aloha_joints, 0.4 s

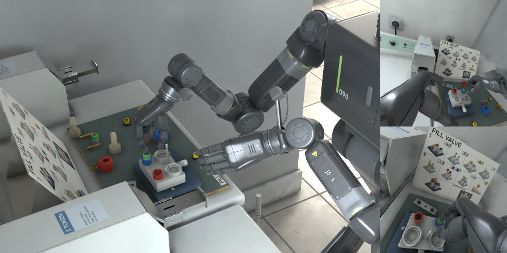R joints 33 15 -2 110 15 -103 26, 520 -251 111, 6 19 -98, 96 -26 1, 12, tips 15 27 125, 15 66 126, 7 44 74, -10 40 66, -21 39 60. L joints 57 32 -56 127 36 -67 106, 428 -43 215, 7 -82 -57, -100 -8 0, 96, tips 15 12 123, 21 -106 124, 4 -106 125, -13 -107 122, -28 -104 102. Torso joints 375. Base. Camera 1008 991 1141, -35 -73 -59, -89 46 -3
[0.993, 0.560, -0.982, 2.219, 0.625, -1.165, 1.846, 1.00, 0.015, 0.012, 0.123, 0.021, -0.106, 0.124, 0.004, -0.106, 0.125, -0.013, -0.107, 0.122, -0.028, -0.104, 0.102, 0.580, 0.264, -0.039, 1.914, 0.259, -1.789, 0.459, 0.13, 0.015, 0.027, 0.125, 0.015, 0.066, 0.126, 0.007, 0.044, 0.074, -0.010, 0.040, 0.066, -0.021, 0.039, 0.060, 0.375, 0.000, 0.000, 0.000]

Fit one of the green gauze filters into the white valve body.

[0.994, 0.559, -0.982, 2.216, 0.625, -1.163, 1.845, 1.00, 0.015, 0.012, 0.123, 0.021, -0.106, 0.124, 0.004, -0.106, 0.125, -0.013, -0.107, 0.122, -0.028, -0.104, 0.102, 0.543, 0.264, -0.036, 1.903, 0.262, -1.742, 0.448, 0.13, 0.015, 0.027, 0.125, 0.015, 0.066, 0.126, 0.007, 0.044, 0.074, -0.010, 0.040, 0.066, -0.021, 0.039, 0.059, 0.375, 0.000, 0.000, 0.000]
